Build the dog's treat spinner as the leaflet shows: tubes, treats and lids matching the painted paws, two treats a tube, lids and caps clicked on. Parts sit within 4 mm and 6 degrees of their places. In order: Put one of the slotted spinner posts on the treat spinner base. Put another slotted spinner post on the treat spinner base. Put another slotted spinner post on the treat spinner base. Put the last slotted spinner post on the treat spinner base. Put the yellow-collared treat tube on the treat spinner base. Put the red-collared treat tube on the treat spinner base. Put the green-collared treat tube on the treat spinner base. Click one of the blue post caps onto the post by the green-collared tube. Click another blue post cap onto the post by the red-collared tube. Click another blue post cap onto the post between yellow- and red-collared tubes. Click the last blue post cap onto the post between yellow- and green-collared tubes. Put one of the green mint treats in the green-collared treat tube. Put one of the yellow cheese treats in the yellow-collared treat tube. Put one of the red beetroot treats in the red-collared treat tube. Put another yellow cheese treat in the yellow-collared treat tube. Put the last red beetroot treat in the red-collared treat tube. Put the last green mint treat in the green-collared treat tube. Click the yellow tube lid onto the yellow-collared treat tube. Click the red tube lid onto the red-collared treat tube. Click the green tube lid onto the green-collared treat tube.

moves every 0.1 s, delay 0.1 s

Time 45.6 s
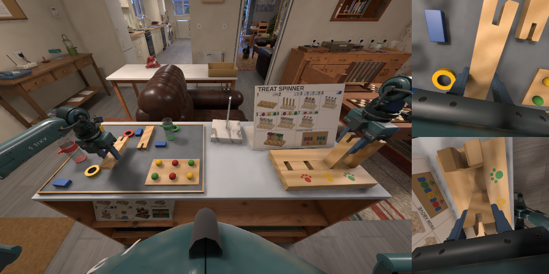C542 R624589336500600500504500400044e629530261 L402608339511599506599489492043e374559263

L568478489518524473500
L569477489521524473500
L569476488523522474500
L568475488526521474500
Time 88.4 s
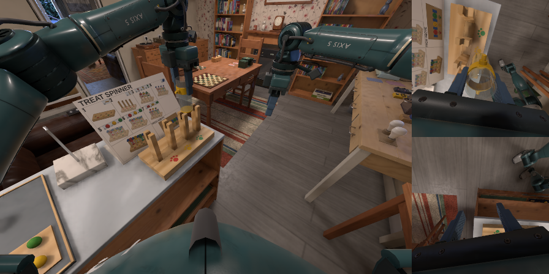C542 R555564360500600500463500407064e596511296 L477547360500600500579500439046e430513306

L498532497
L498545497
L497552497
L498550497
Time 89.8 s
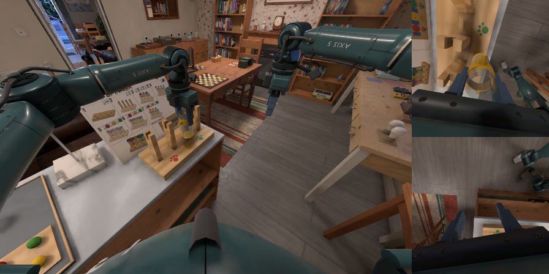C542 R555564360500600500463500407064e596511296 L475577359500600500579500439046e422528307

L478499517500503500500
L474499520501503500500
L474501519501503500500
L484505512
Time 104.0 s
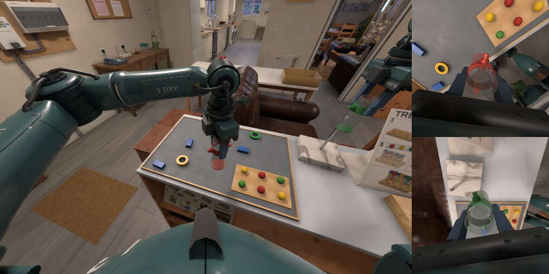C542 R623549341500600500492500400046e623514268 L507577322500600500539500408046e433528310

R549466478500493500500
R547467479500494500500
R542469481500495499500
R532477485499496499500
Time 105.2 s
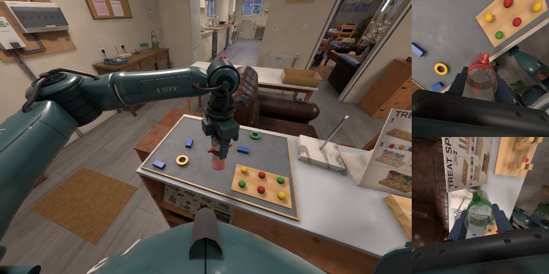C542 R651530329501600499505499400046e621508267 L507577322501600500539499408046e434528309

B492480472
B489474463
R501500499 B487469457
B486467453
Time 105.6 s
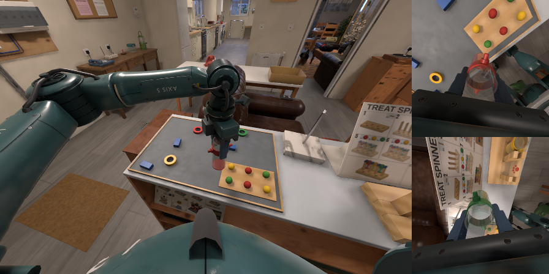C542 R651530329501600499505499400046e623508265 L507577322501600500539499408046e436528310

B485465450
B485466451
B485467453
B487470457
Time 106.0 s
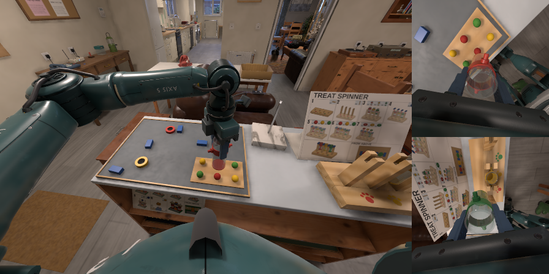C542 R651530329500600499505499400046e622508265 L506577322500600500539500408046e436528310

B489475464
B492481472
B495488482
B498494491
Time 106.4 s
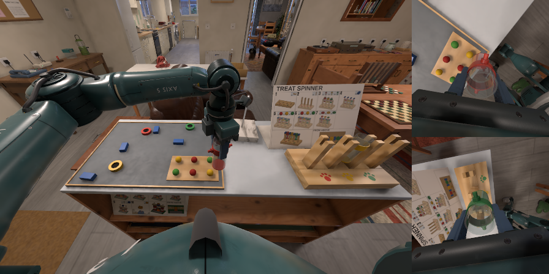C542 R651530329500600500505500400046e620508267 L506577322500600500539500408046e433528310

hold
hold
hold
hold
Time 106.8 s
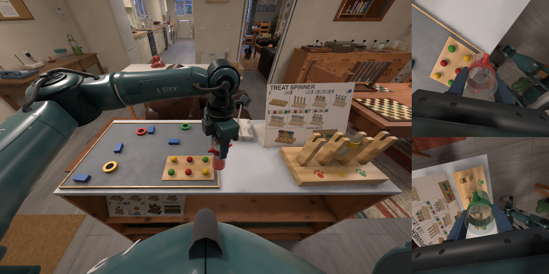C542 R651530329501600499505499400046e620508268 L507577322501600500539500408046e433528309

hold
R500508500
R500518500
R501536499
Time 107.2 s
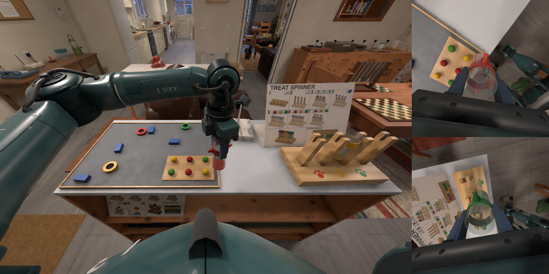C542 R651532329501600499505499400046e622510267 L507577322501600500539500408046e433528309

R501550499
R501559499
R501562499
R501561498501500501500
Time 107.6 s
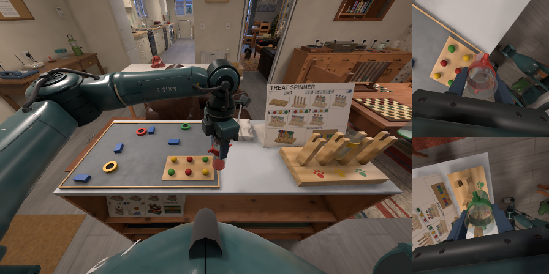C542 R651553328501600499505499400046e628521259 L507577322501600500539500408046e433528309

R501556498
R501542499
R500527500
R500512500e500499497
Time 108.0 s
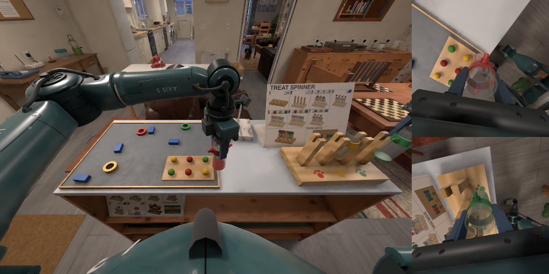C542 R651574328500600500505500400046e630528256 L506577322500600500539500408046e433528309

Re500497499
hold
hold
R500500500
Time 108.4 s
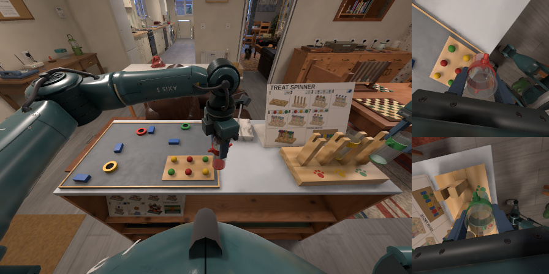C542 R652576328500600500505500400046e630527255 L507577322501600500539500408046e433528309

hold
R499500500
R499500501
R499500501
hold
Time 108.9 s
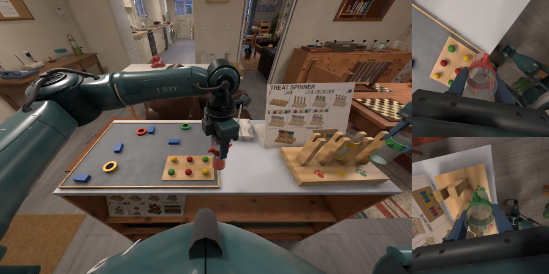C542 R651576328500600500505500400046e630527256 L507577322501600500539500408046e433528309

hold
hold
R500499503
R500499508500501500500
R500499517
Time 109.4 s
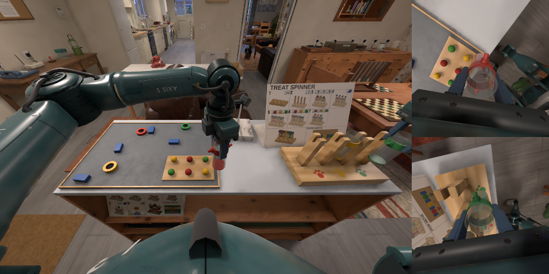C542 R651576329500600500505500400046e630526257 L507577322501600500539500408046e433528310

R500500524
R500500528500501500500
R501501527
R501504518
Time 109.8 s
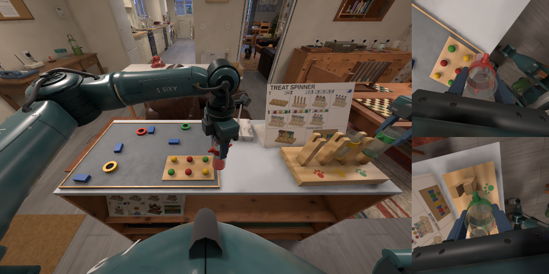C542 R651576337499600500504500400046e626525266 L507577322500600500539500408046e433528309

R500508507
R500509500
R500508499
R500506500
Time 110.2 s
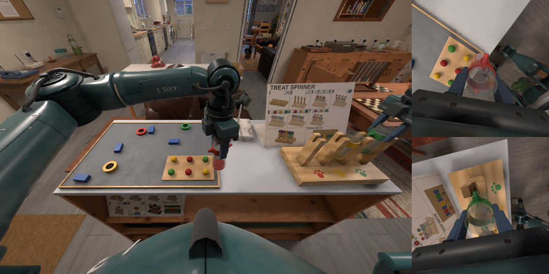C542 R651579342500600500503500400046e623526272 L507577322501600500539500408046e433528310

R500504500
hold
hold
hold
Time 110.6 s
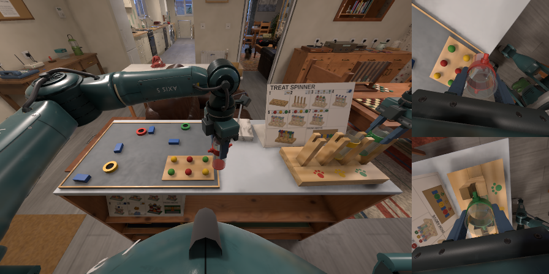C542 R651580342500600500503500400046e623526271 L507577322501600500539500408046e433528309

R500502500
R500505500
R500509500
R500512500
R500510500
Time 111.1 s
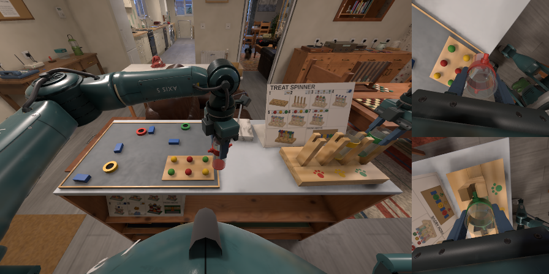C542 R651583342500600500503500400046e624527272 L507577322501600500539500408046e433528309

R500507500500500500516
R500503500
hold
hold
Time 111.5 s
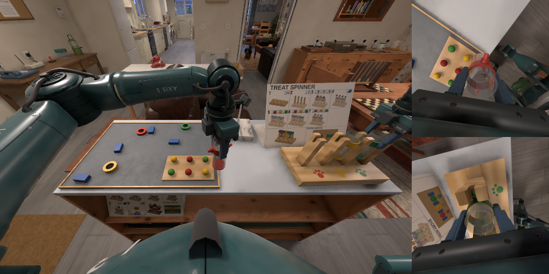C542 R651586342500600500503500400060e624528272 L507577322501600500539500408046e433528309

hold
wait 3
R500498500
R500491500
R499482500
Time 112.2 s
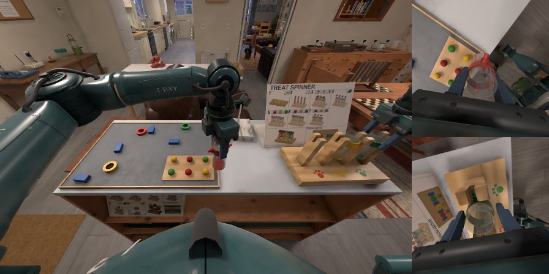C542 R651585342500600500503500400062e624527271 L507577322501600500539500408046e433528309

R493471502500503500500
R485464506500507500500
R470466513500513500500
R457471520500519500503
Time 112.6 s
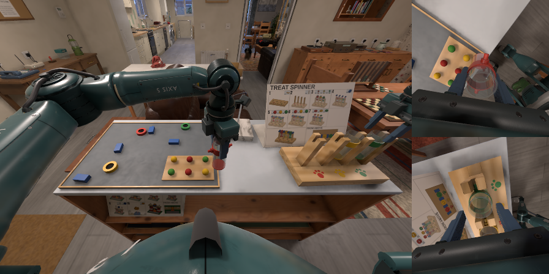C542 R647573343500600500496500400062e622523272 L507577322500600500539500408046e433528310

R449475523499523500500e487484514
R447475523499524500500e484482517
R447476522500524500500
R447476523500524500500
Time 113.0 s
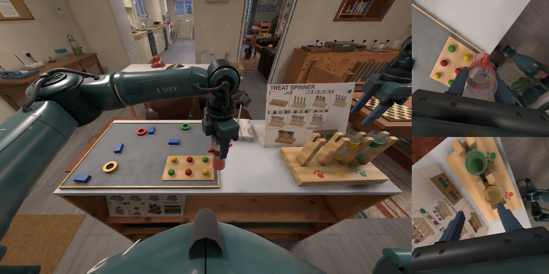C542 R626562352500600500465500406065e616516279 L507577322500600500539500408046e433528309

R450477522500523500500
R454479520500521500500
R466484514500516500500
R479490509500510500500
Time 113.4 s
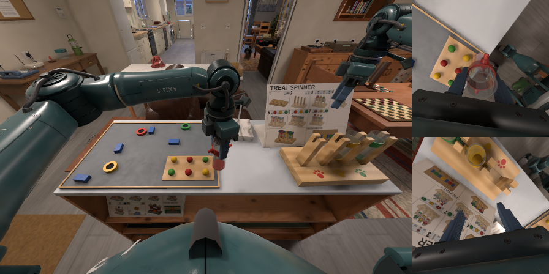C542 R606553361500600500438500422065e607512287 L507577322500600500539500408046e433528309

R491495505500505501500
hold
hold
hold
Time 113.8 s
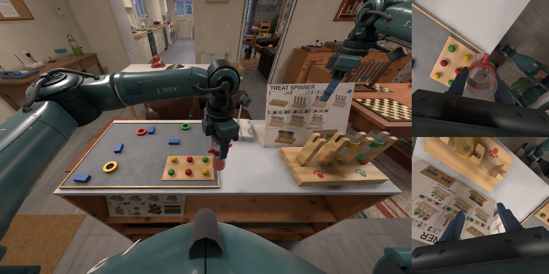C542 R602551362500600500433499426065e605511288 L507577322501600500539500408046e433528309

B501501503
B502503510
B504506521
B505509532
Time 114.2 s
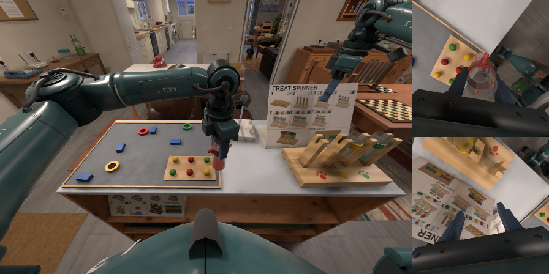C542 R602552362499600500433499426065e605511289 L506577322500600500539500408046e433528310

B507511543
R499500500 B509514553
B510516561
B511519569
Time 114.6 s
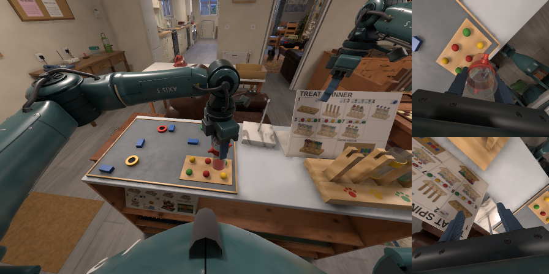C542 R602552362499600500433499426065e605511288 L506577322500600500539500408046e433528309

B512520574
B513522579
B513522582
B513523584
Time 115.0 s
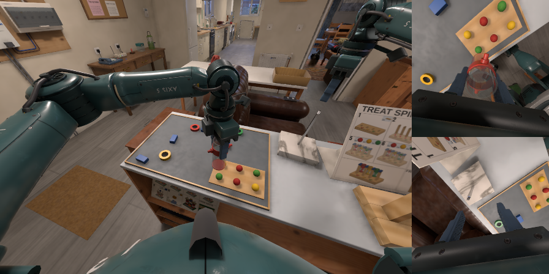C542 R602552362499600499433499426065e605511288 L506577322501600500539500408046e433528309

B513522583
B513522581
B513521577
B512520571
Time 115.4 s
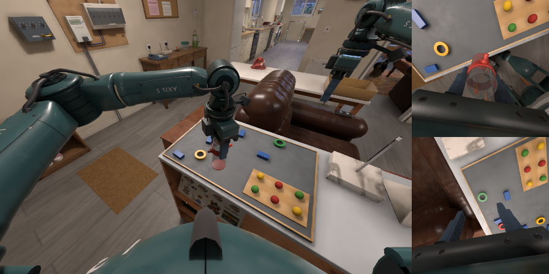C542 R602552362500600499433499426065e605511288 L507577322501600500539499408046e433528309

B511518565
B509515558
B508512549
B506510538
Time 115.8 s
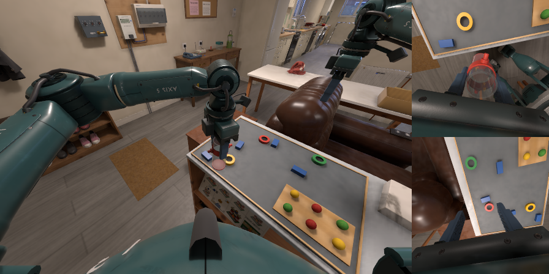C542 R602552362500600499433499426065e608511286 L507577322501600500539499408046e435528310

B505507527
B503504516
hold
hold
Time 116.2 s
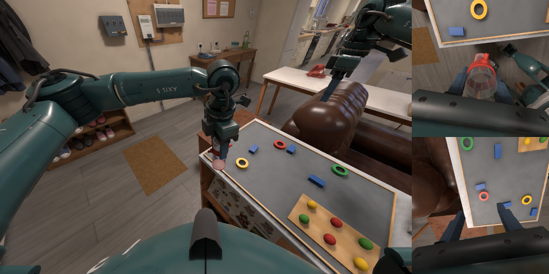C542 R602552362500600499433499426065e606511288 L507577322501600500539499408046e433528309

hold
hold
hold
R500510500
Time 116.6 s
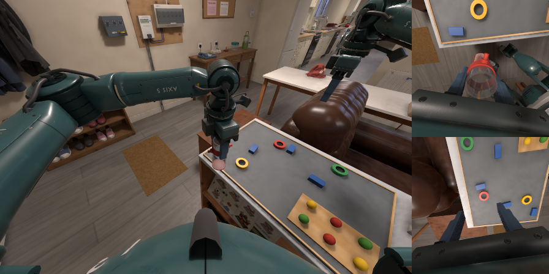C542 R602552362500600500433499426065e606511288 L507577322501600500539500408046e433528309

R500523500
R500542501
R499558502
R499568502
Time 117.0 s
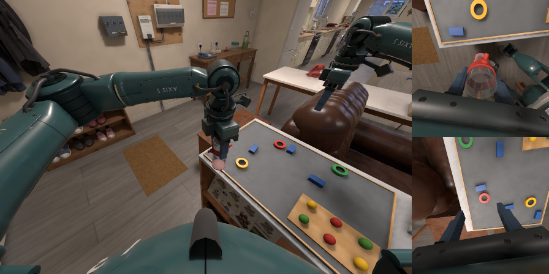C542 R602567363500600500433499426065e609517288 L507577322501600500539500408046e433528310

R499571501
R499569501
R499564501501499499500
R499549501e498518505
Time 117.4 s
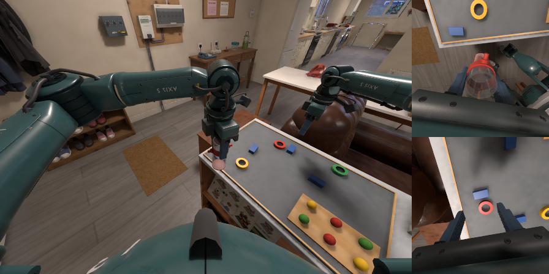C542 R601593363499600499433499426065e610526289 L507577322501600500539500408046e433528309

R499532501e497510504
R500514501
hold
R500500500
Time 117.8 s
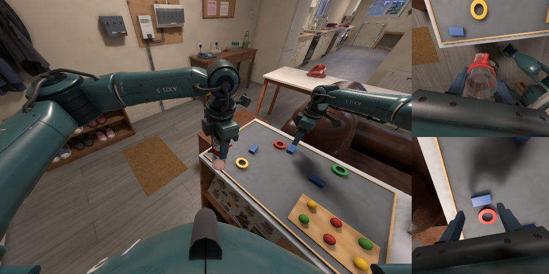C542 R601605363500600500433500425065e609532290 L507577322501600500539500408046e433528309

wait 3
R501499500
hold
hold
R500500499
hold
hold
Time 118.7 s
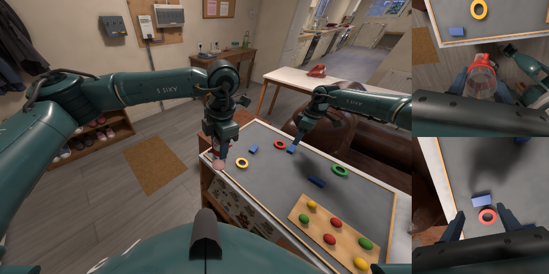C542 R601604363500600500433500425065e610532290 L507577322501600500539500408046e433528309

R500506500
R499513500
R497523500499501500500
R497529500
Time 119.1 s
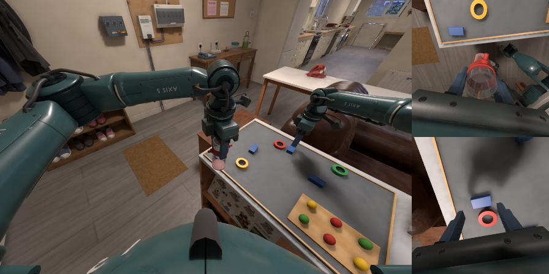C542 R601609363500600500433500426065e609534291 L507577322501600500539500408046e433528310

R498529500
R499524500
R499516500
R500510500
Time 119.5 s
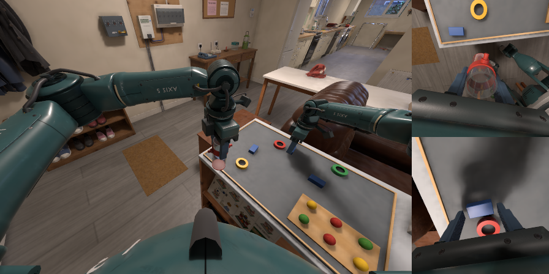C542 R600620363500600499433500426065e607539293 L507577322501600500539500408046e433528309

R501504500
hold
hold
R500500500500500500460
R500500500500500500460
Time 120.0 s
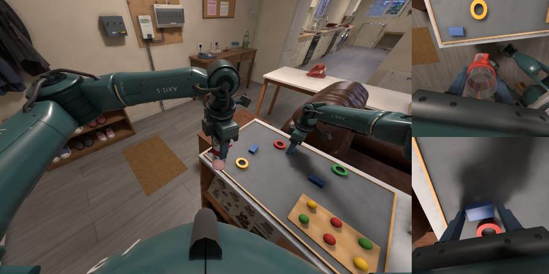C542 R600621363500600499433500426065e607540293 L507577322501600500539500408046e433528309

R500500500500500500460
R500500500500500500460
R500500500500500500490
R500500500500500500490
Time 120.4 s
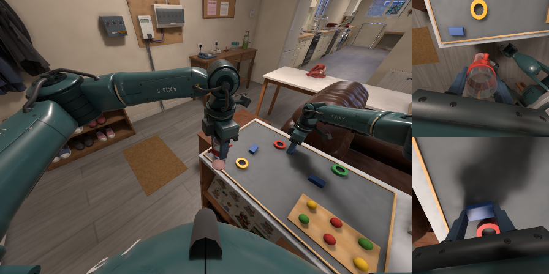C542 R600621363500600499433500426050e607540293 L507577322501600500539500408046e433528309

R500500500500500500490
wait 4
R497483500500497500500
R493465501500494500500
R483449504500485501500
R473442505500477501500
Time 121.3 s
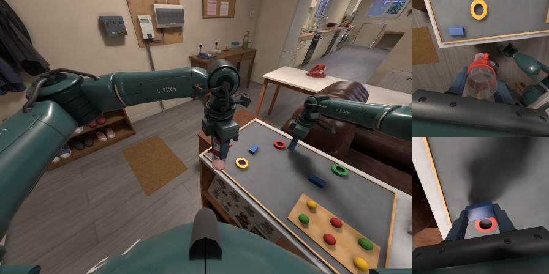C542 R598611363500600500437500422050e608536292 L507577322500600500539500408046e433528309

R467438507500472500500e492471504
R466437507500471500500e487469507
R466438506499471500500e484473508
R467438506499472500500e481475509
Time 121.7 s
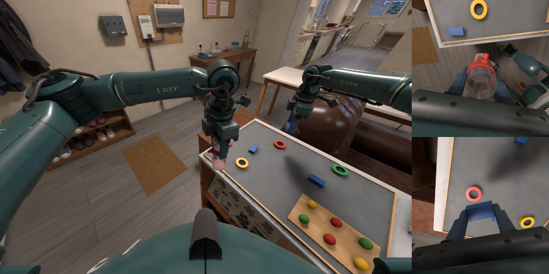C542 R583582366500600500478500402050e604522294 L507577322501600500539500408046e433528309

R468439507500472500500
R467438507500472500500
R468439506500472500500
R470444506500474500500
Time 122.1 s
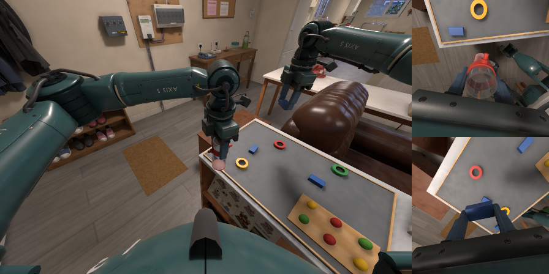C542 R570557369500600500518500402050e593512298 L507577322500600500539500408046e433528309

R477457505500480500500
R485472503500487500500
R494487501500494500500
hold
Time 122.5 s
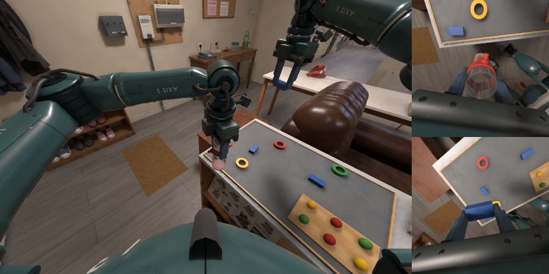C542 R563544370500600500538500408050e585507300 L507577322501600500539500408046e433528309

hold
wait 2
B500499499
B498497493
B493492481
